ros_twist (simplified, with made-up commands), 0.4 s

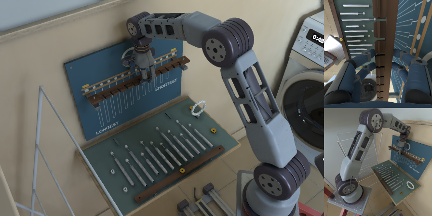R 772 -364 338, 0 0 -100, 72 -70 1, 35, tips 18 -11 147, 18 40 146, -18 40 147, -18 -12 147. Base. Camera 505 582 1165, 14 -69 -71, -98 -19 -1

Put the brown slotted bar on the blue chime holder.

twist: {linear: {x: 0.000, y: 0.000, z: -0.041}, angular: {x: 0.00, y: 0.00, z: 0.00}}
gripper: {position: 0.020}
thumb: {thumb_x: 0.000, thumb_y: 0.000, thumb_z: 0.000}
index: {index_x: 0.000, index_y: 0.000, index_z: 0.000}
middle: {middle_x: 0.000, middle_y: 0.000, middle_z: 0.000}
ring: {ring_x: 0.000, ring_y: 0.000, ring_z: 0.000}
cmd_vel: {linear: {x: 0.000, y: 0.000}, angular: {z: 0.000}}
